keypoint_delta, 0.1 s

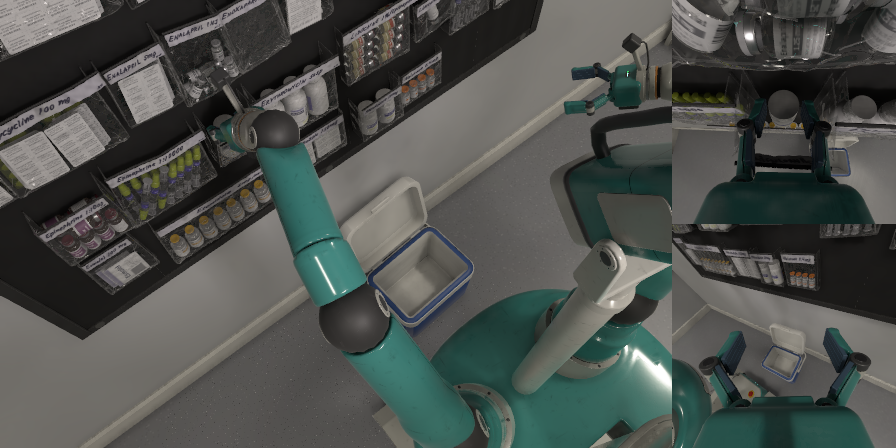R 366 975 771, -89 36 26, 34 19 92, 96. L -288 829 631, -53 63 57, 79 11 60, 45. Camera 1893, -10 89 45, 99 11 0

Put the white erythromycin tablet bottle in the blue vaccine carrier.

R498500501501500499501500499 L490516506504500504497498500
